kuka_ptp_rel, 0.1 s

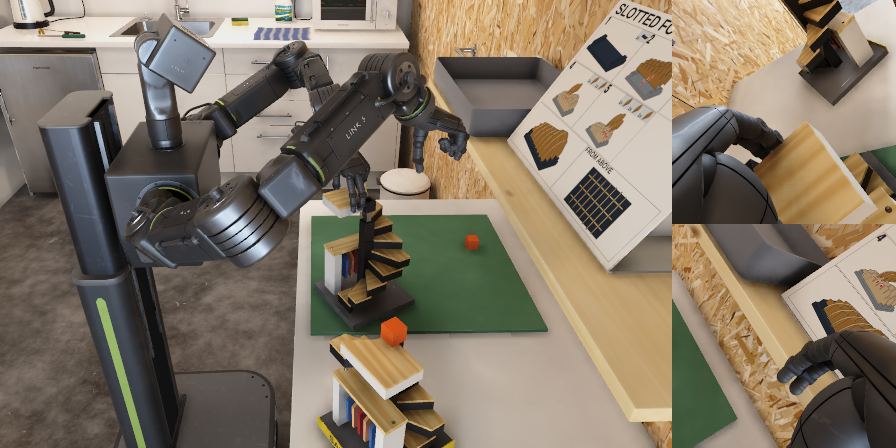R joints 132 49 -97 87 104 -72 17, 551 -202 1180, 13 6 -99, 90 42 14, 60, tips 12 3 104, 19 76 105, 5 75 105, -8 33 55, -18 33 50. L joints 120 31 -97 116 102 -54 24, 413 -30 1013, 1 2 -100, -45 89 1, 64, tips 13 -3 105, 20 -80 106, 5 -80 105, -8 -35 47, -18 -35 43. Torso joints 596. Base. Camera 318 -1010 1561, 6 85 -53, 100 -7 1

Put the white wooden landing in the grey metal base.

R: GRIP(60.5)
L: PTP_REL {A1 -0.39, A2 0.02, A3 -0.26, A4 0.25, A5 -0.43, A6 0.37, A7 -0.06}
L: GRIP(49.6)
